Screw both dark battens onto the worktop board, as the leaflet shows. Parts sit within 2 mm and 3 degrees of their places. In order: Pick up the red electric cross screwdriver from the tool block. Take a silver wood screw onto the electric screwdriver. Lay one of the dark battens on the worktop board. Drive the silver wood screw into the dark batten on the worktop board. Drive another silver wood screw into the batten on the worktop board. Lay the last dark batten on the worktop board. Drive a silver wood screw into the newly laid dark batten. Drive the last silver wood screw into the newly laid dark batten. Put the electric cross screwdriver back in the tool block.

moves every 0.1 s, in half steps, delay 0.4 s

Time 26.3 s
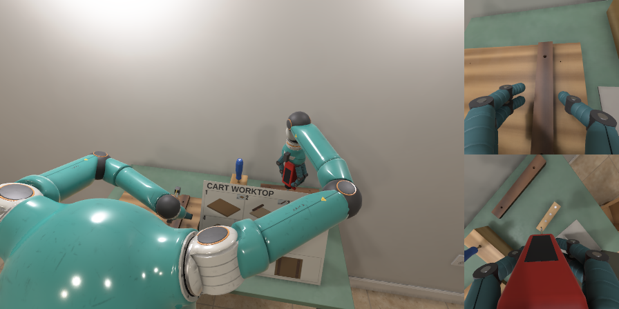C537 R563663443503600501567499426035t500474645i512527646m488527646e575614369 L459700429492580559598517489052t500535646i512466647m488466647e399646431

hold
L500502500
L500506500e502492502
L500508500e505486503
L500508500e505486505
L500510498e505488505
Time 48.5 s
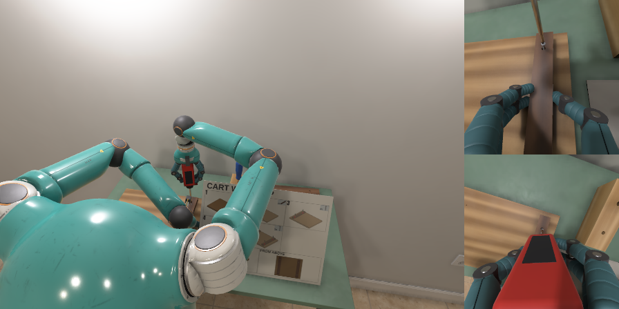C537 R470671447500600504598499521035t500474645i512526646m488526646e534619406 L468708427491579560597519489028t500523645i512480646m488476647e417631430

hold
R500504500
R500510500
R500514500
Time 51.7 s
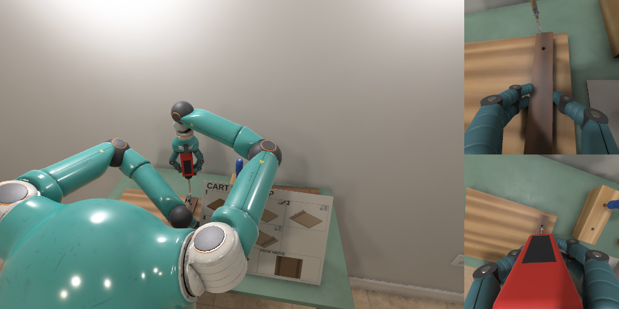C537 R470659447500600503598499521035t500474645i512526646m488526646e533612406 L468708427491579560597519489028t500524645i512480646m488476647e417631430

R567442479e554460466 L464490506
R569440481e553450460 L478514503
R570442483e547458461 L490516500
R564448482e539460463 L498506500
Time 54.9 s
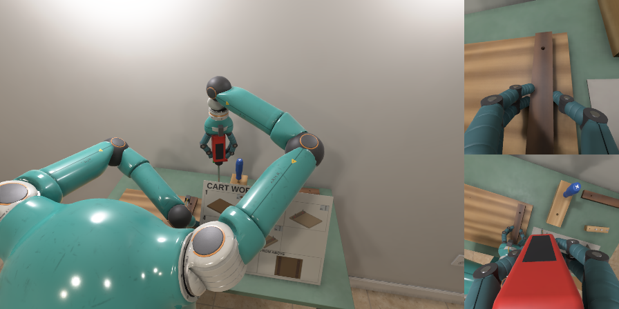C537 R498635439500600504598499521035t500474645i512526646m488526646e554595390 L468707427492580560597519487029t500524646i512481646m488477647e416631431

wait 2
R484510503
R467526507
R445544512498500500500
R432554517
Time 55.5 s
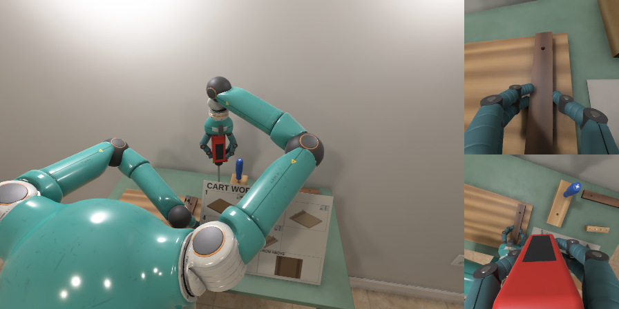C537 R498635439500600503598499521035t500474645i512526646m488526646e554595390 L468707427492579560597519487029t500524645i512480646m488477647e416631431

R424560519498500500500
R424562517
R432562515498500502500
R443560512
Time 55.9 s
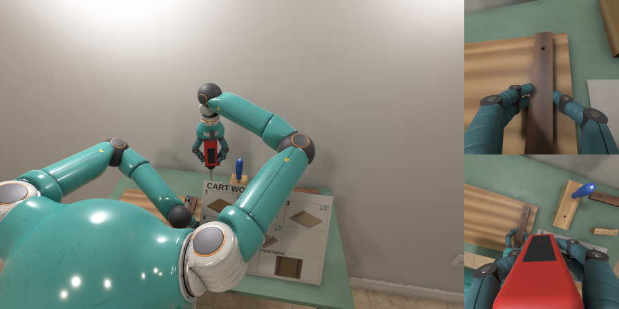C537 R490643441500600503598500521035t500474645i512526646m488526646e550597394 L468707427492579560597519487029t500524645i512480646m488476647e416631431

R465550508
R484538503
R498522500
hold
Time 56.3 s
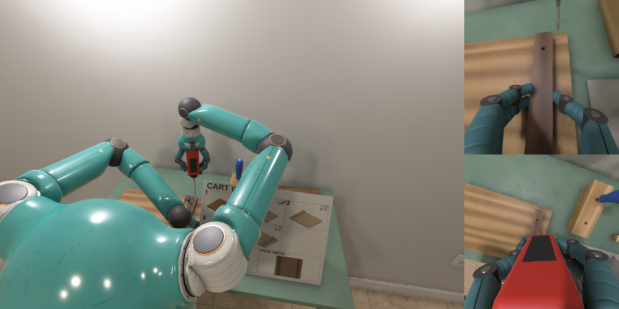C537 R474657445499600501598501521035t500474645i512526646m488526646e538604403 L468707427492579560597519487029t500524645i512480646m488476647e416631431

hold
R500496502
L500500500500500500500
L500498500
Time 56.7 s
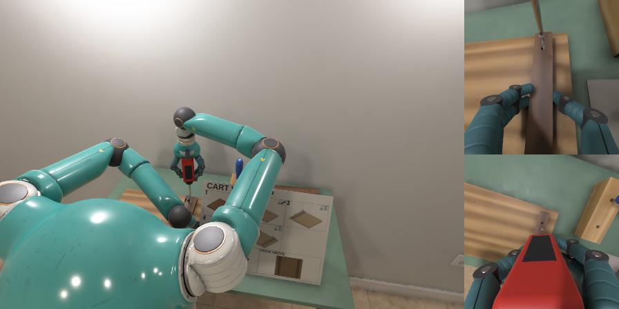C537 R471664445499600501598501521035t500474645i512526646m488526646e535609405 L468707427492579560597519487029t500524645i512480646m488476647e416631431

L500496500498502502500
L500494498
hold
hold
hold
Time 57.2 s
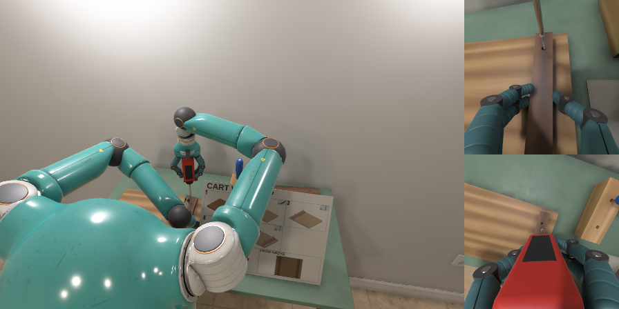C537 R471664445499600501598501521035t500474645i512526646m488526646e535609405 L468707427492579560597519488029t500524646i512481646m488477647e416631431

L502502498
L502506498498498500500
L502508498496498501500
L502510500
L500510500
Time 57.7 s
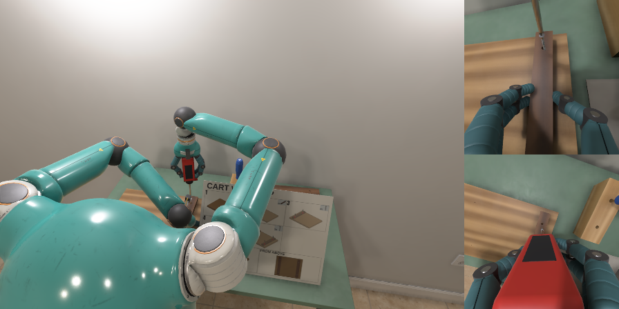C537 R471664445499600501598501521035t500474645i512526646m488526646e535609405 L468707427492580560597520487029t500524646i512481646m488477647e416630431

L500510498
hold
hold
hold
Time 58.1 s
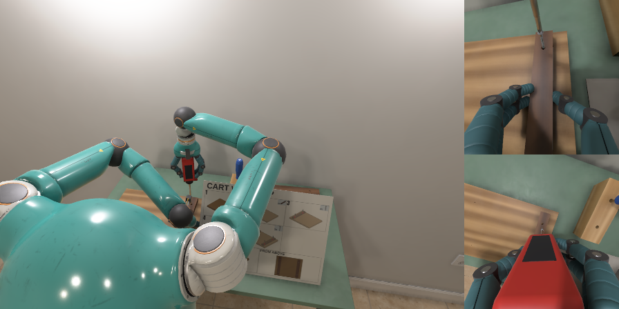C537 R471663445499600501598501521035t500474645i512526646m488526646e535609405 L468707427491580559597519487029t500524645i512480646m488476647e416631431

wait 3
L500496500
L498492500
hold
L498496500502500500500
hold
hold
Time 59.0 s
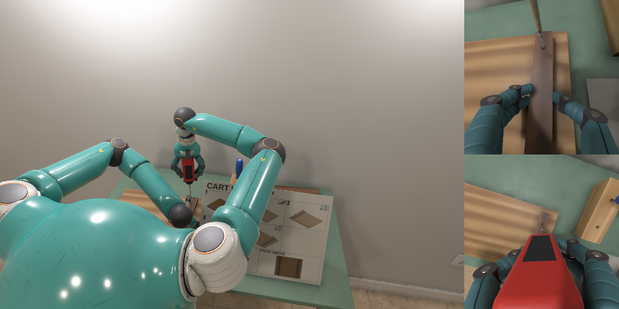C537 R471664445499600501598501521035t500474645i512526646m488526646e535609405 L468707427492581558597519487029t500524645i512480646m488476647e416631431

hold
hold
Rt500534484i500472489m500472489 L500504500498500500500
L500508500
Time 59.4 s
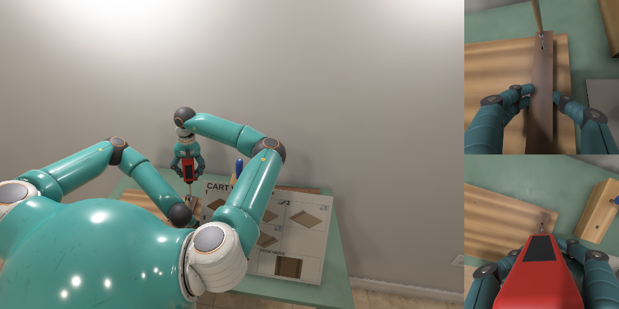C537 R471664445499600501598501521035t500474645i512526646m488526646e535609405 L468706427492580559597519487029t500524646i512481646m488477647e416630431

L500508498
L500508498
L500508498
L500510500
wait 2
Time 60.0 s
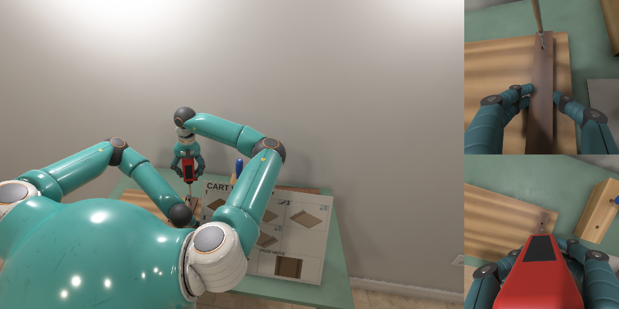C537 R471664445499600501598501521035t500474645i512526646m488526646e535609405 L468707427492581559597519487029t500524646i512481646m488477647e415631431

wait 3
L500496500
L498492498
L500492498
L499492494
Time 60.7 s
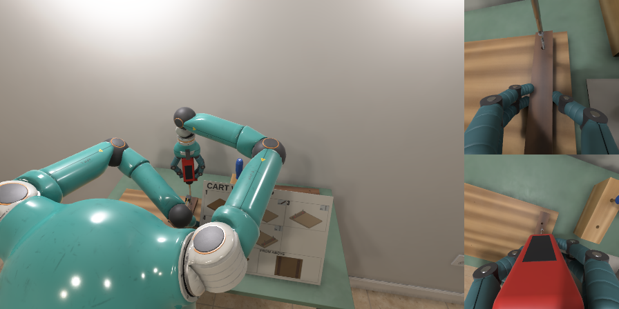C537 R471664445499600501598501521035t500474645i512526646m488526646e535609405 L468707427492580559597519488029t500523645i512480646m488476647e415631431

hold
hold
hold
L500502500500498500500
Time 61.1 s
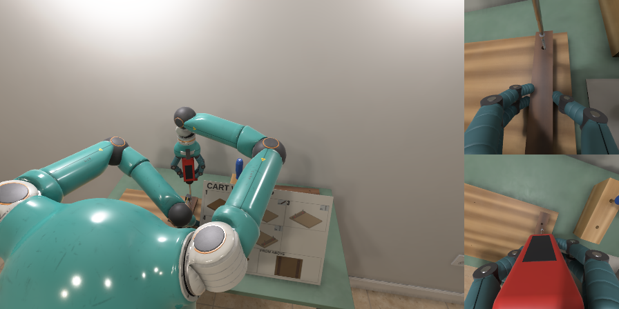C537 R471664445499600501598501521035t500474645i512526646m488526646e535609405 L468706427492581558597519487029t500524646i512481646m488477647e415630431

L500504502
L501508506
L501510504
L500510500
L502508500
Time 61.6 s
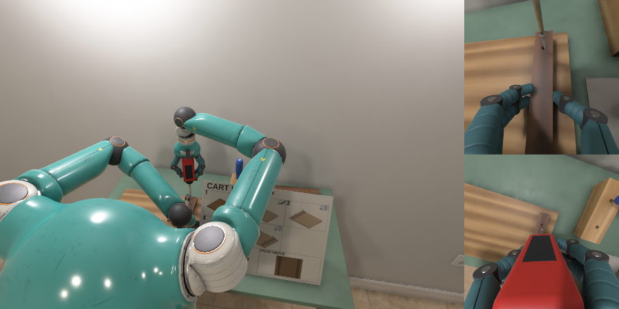C537 R471664445499600501598501521035t500474645i512526646m488526646e535609405 L468706426491581558597519488029t500524646i512481646m488477647e416630431

L500510500
hold
hold
hold
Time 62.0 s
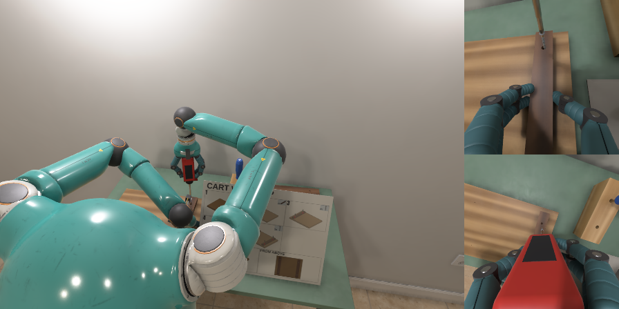C537 R471664445499600501598501521035t500474645i512526646m488526646e535609405 L468707427491581559597519488029t500524645i512480646m488477647e416631431

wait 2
L500496500
L500492498
L499492496
L499494494
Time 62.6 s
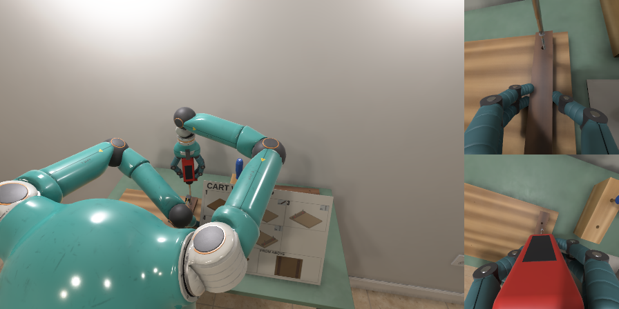C537 R471664445499600501598501521035t500474645i512526646m488526646e535609405 L468707427491580559597519488029t500523645i512480646m488476647e416631431

L501496494
hold
hold
hold
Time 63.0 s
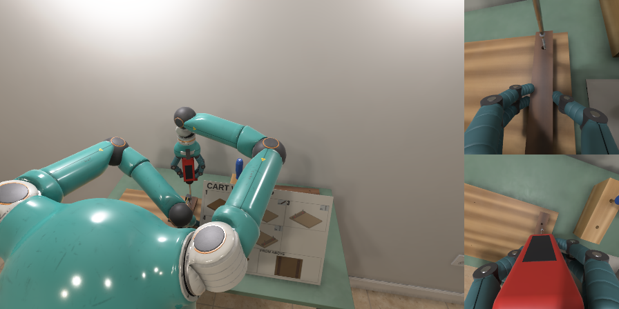C537 R471664445499600501598501521035t500474645i512526646m488526646e535609405 L468706427491581558597519488029t500524646i512481646m488477647e416630431

L498502502
L499506506500502500500
L499508506
L498508502
L500508500
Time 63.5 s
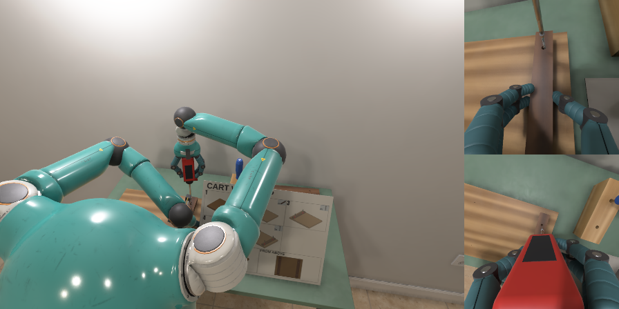C537 R471664445499600501598501521035t500474645i512526646m488526646e535609405 L468706426491581558597519488029t500524646i512481646m488477647e416630431

L500510498
hold
hold
hold
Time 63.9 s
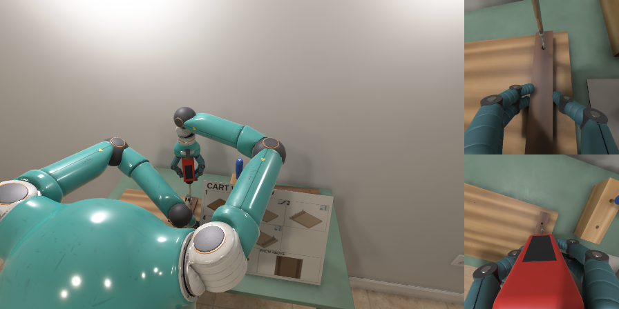C537 R471664445499600501598501521035t500474645i512526646m488526646e535609405 L468707427492581559597519487029t500524646i512481646m488477647e415631431

hold
hold
hold
L500496500
L500494498
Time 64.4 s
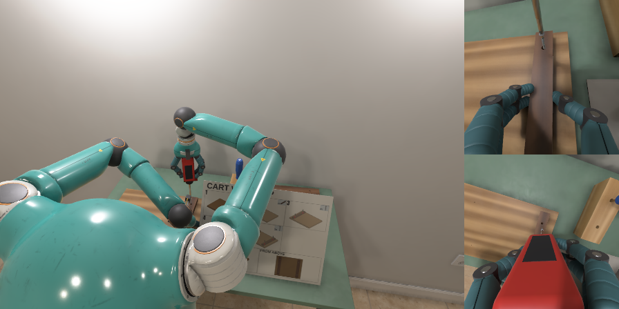C537 R471664445499600501598501521035t500474645i512526646m488526646e535609405 L468707427492580559597519488029t500524645i512480646m488476647e415631431

L499494496
L501494494
hold
hold
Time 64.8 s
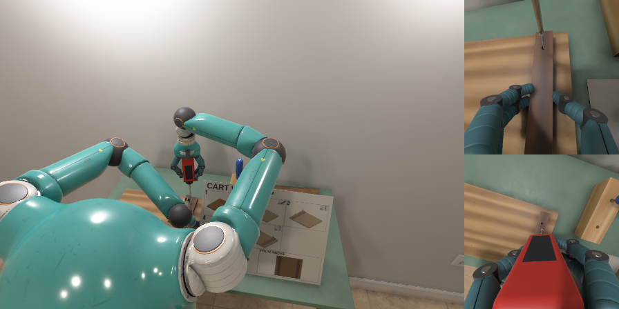C537 R471664445499600501598501521035t500474645i512526646m488526646e535609405 L468707427492581558597519487029t500524646i512481646m488477647e415631431

hold
L500502498
L499506496500498500500
L497508497
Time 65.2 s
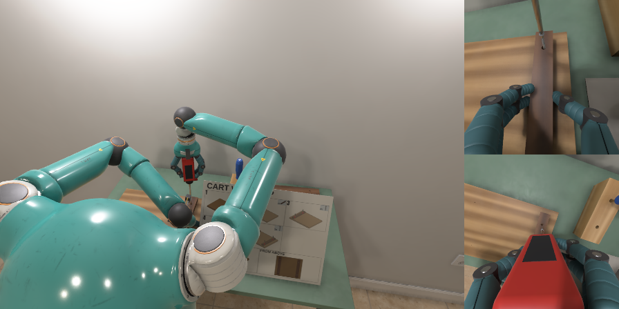C537 R471664445499600501598501521035t500474645i512526646m488526646e535609405 L468706427492581558597519487029t500524646i512481646m488477647e416630431

L498510498
L500510500
L500510500
hold
hold
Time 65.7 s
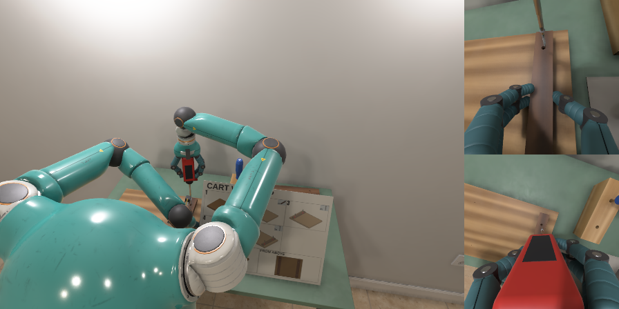C537 R471664445499600501598501521035t500474645i512526646m488526646e535609405 L468707426491581558597519488029t500524646i512481646m488477647e416631431

hold
hold
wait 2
L500496500
L500492500
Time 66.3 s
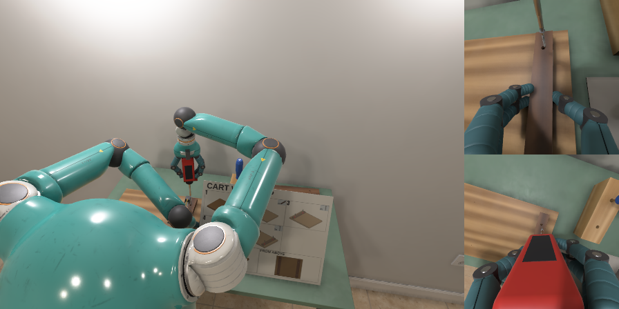C537 R471664445499600501598501521035t500474645i512526646m488526646e535609405 L468707426491580559598519488029t500523645i512480646m488476647e416631430

L501492506
L502494510
L502496508
hold
hold
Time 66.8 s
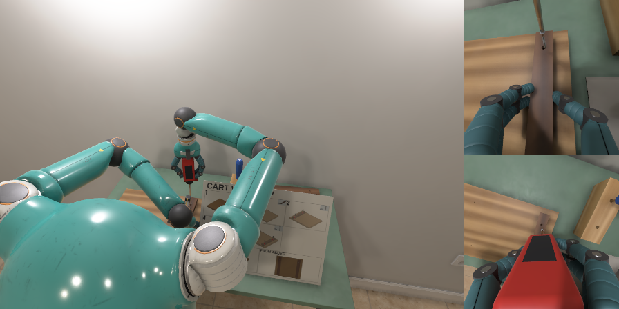C537 R471664445499600501598501521035t500474645i512526646m488526646e535609405 L468706426491581558597519488029t500524646i512481646m488477647e416631431

L500500500
hold
L500504498500502500500
L500508498
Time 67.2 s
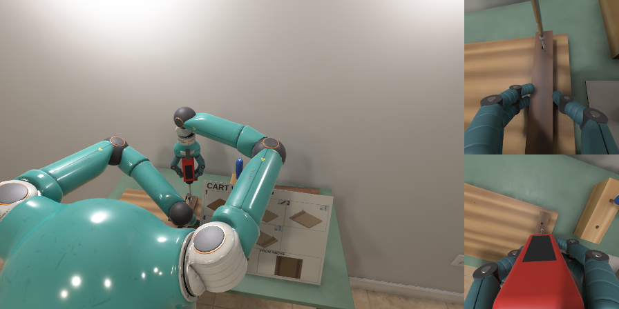C537 R471664445499600501598501521035t500474645i512526646m488526646e535609405 L468706428491581558597519488029t500524646i512481646m488477647e415630431

L500510498
L500510500
L500510500
hold
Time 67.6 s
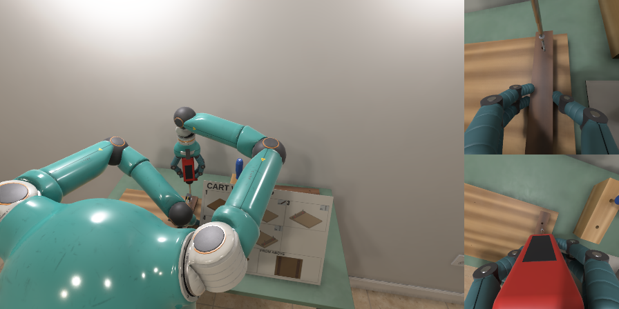C537 R471664445499600501598501521035t500474645i512526646m488526646e535609405 L468707428492581558597519487029t500524646i512481646m488477647e415630431

L500510500
hold
hold
hold
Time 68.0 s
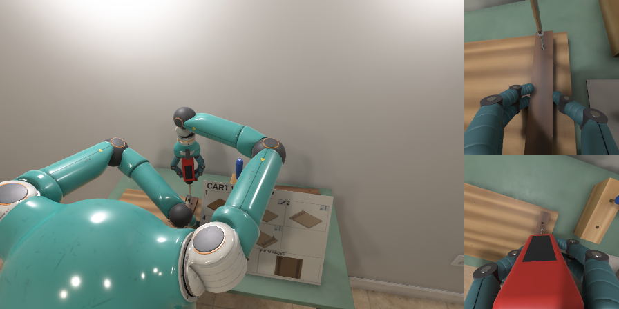C537 R471664445499600501598501521035t500474645i512526646m488526646e535609405 L468707428492580559597519487029t500524645i512480646m488476647e415631431

Lm500512496
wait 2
R500498502 L498508498
R499502506
R500504508502500500500
R500504508
R500502508
R500504508m500472490
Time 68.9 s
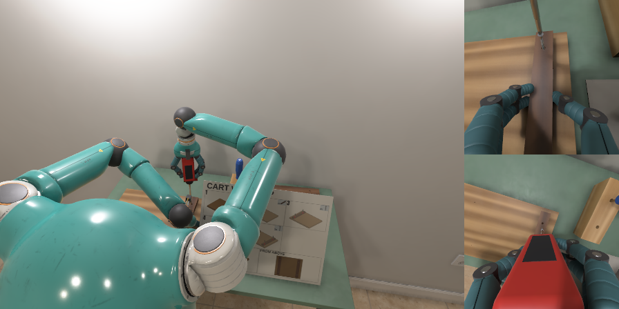C537 R471664445499600501598501521035t500474645i512526646m488526646e535609405 L468707427492580559597519487028t500523645i512480646m488476647e415631431

R500506508502500500500
R499508506
R499508504
R500508502
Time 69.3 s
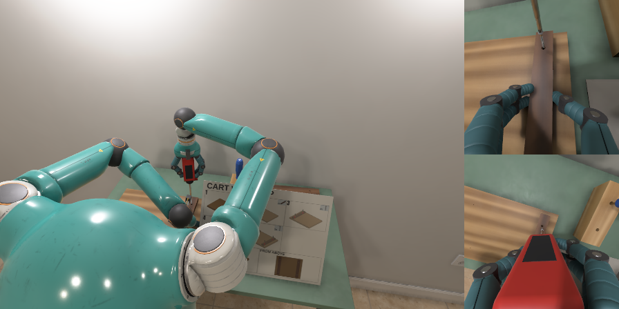C537 R471665447499600502598501521035t500474645i512526646m488526646e534610405 L468707427492580559597519487028t500523645i512480646m488476647e415631431

R500508502
R500508500
R500508500
R500508500
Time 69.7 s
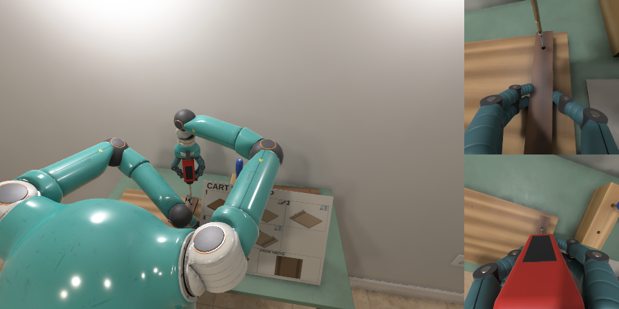C537 R470667448499600503598500521035t500474645i512526646m488526646e533611406 L468707427492580559597519487028t500523645i512480646m488476647e415631431

R500508500
R500508500
R500508500
R500510502
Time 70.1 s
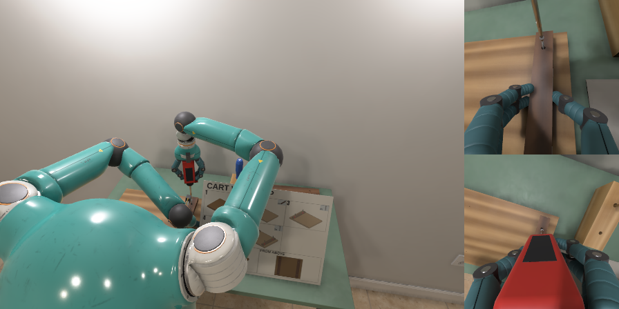C537 R470670448499600503598500521035t500474645i512526646m488526646e533612406 L468707427492580559597519487028t500523645i512480646m488476647e415631431

R500510502
R500498500
hold
hold
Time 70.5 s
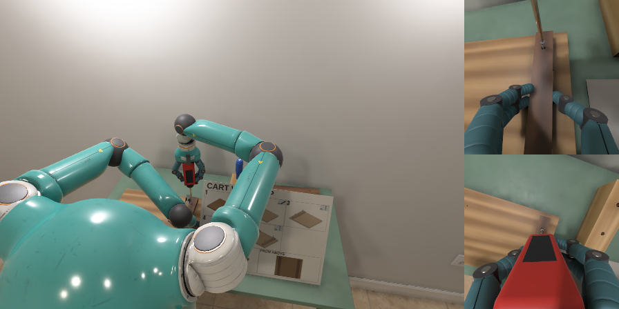C537 R470672448499600503598500521035t500474645i512526646m488526646e533613406 L468707427492580559597519487028t500523645i512480646m488476647e415631431

hold
hold
hold
hold
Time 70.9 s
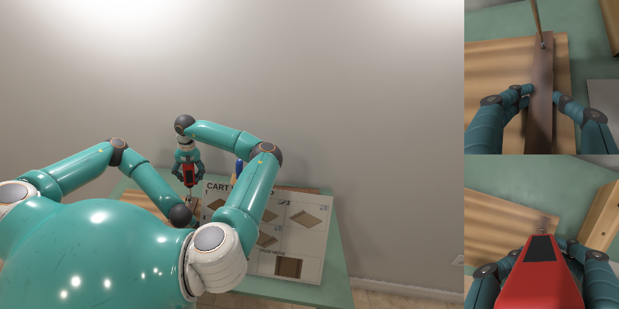C537 R470672448499600503598500521035t500474645i512526646m488526646e533613406 L468707427492580559597519487028t500523645i512480646m488476647e415631431

R500504502 L498510500
R500510502
R500514500
R502514500
R502514500
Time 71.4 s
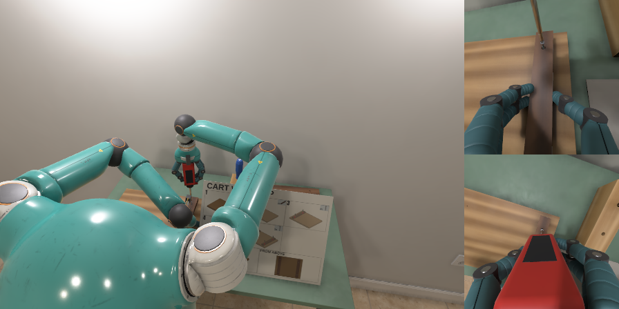C537 R470672448499600503598500521035t500474645i512526646m488526646e533613406 L468707427492580559597519487028t500523645i512480646m488476647e415631431

hold
hold
hold
L500508500
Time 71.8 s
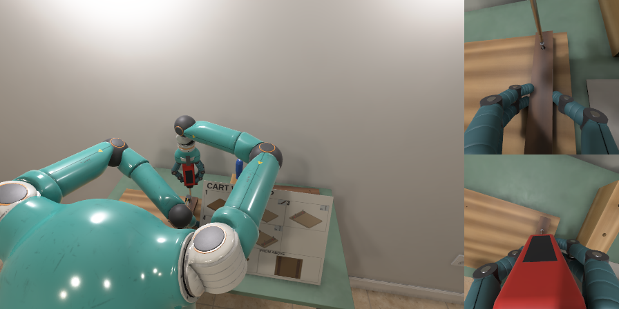C537 R470672449499600503598500521035t500474645i512526646m488526646e533614406 L468707427492580559597519487028t500523645i512480646m488476647e415631431

hold
hold
hold
hold
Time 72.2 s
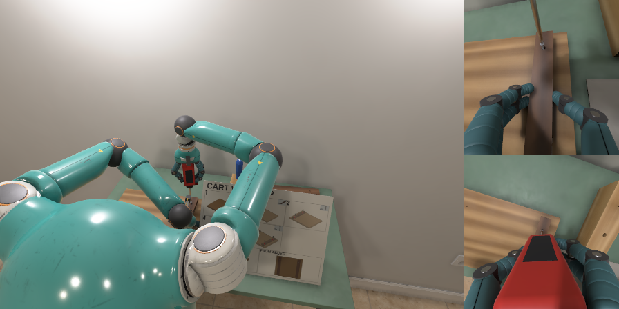C537 R470672449499600503598500521035t500474645i512526646m488526646e533614406 L468707427492580559597519487028t500523645i512480646m488476647e415631431

hold
hold
hold
hold
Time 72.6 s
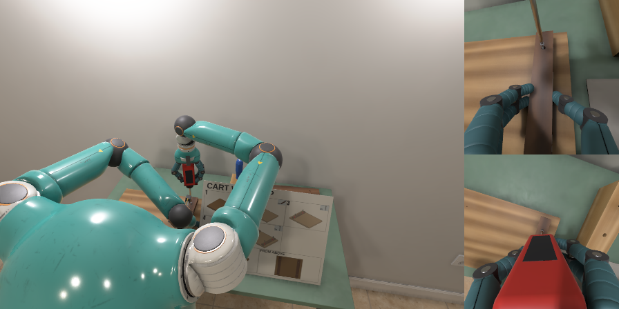C537 R470672449499600503598500522035t500474645i512526646m488526646e533614406 L468707427492580559597519487028t500523645i512480646m488476647e415631431

R502512500
hold
hold
hold
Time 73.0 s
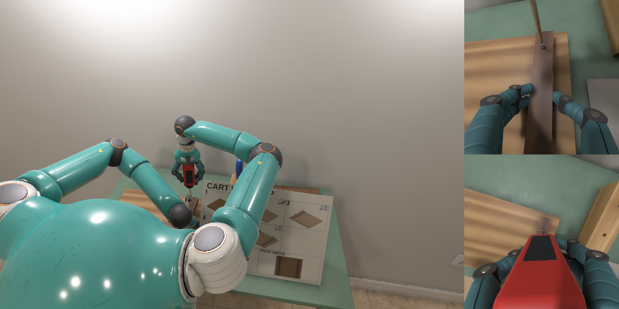C537 R470672449499600503598500522035t500474645i512526646m488526646e533614406 L468707427492580559597519487028t500523645i512480646m488476647e415631431

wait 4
R502506500 L498510502
R504500499
R506496501
R509494502
R507494503
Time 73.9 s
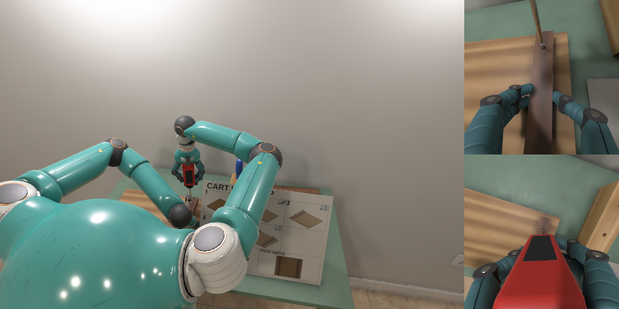C537 R470672449499600503598500521035t500474645i512526646m488526646e533614406 L468707427492580559597519487028t500523645i512480646m488476647e415631431

hold
hold
hold
hold
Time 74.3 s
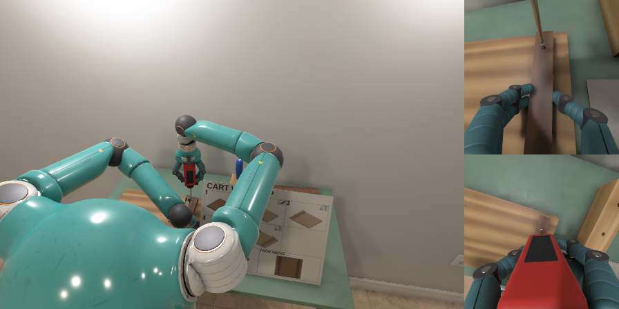C537 R471672449499600503598501521035t500474645i512526646m488526646e534613405 L468707427492580559597519487028t500523645i512480646m488476647e415631431

hold
R500504500
R500508500
R500510500
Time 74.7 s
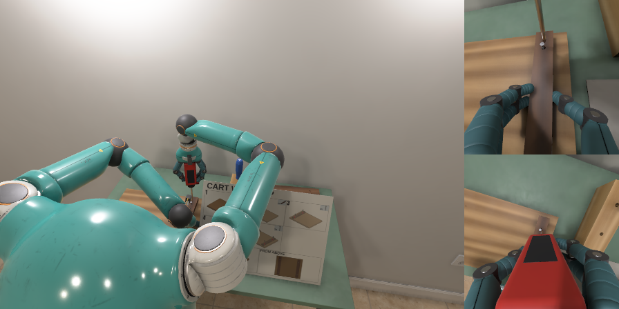C537 R471671449499600503598500521035t500474645i512526646m488526646e534613405 L468707428492580559597519487028t500523645i512480646m488476647e415631431

R500512500
R500512500
R500510500
hold
R500498500
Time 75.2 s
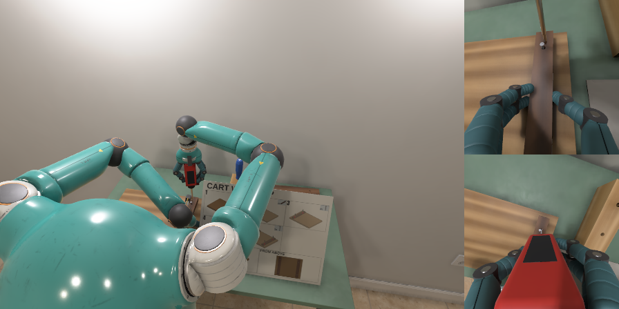C537 R471673449499600503598500521035t500474645i512526646m488526646e534614406 L468707428492580559597519487028t500523645i512480646m488476647e415631431

hold
hold
hold
hold
hold
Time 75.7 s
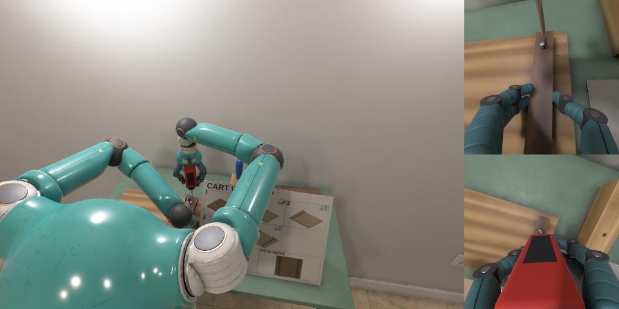C537 R471674449499600503598500521035t500474645i512526646m488526646e534615406 L468707428492580559597519487028t500523645i512480646m488476647e415631431

hold
hold
R500502502
R500508502
R500512500
R500514500
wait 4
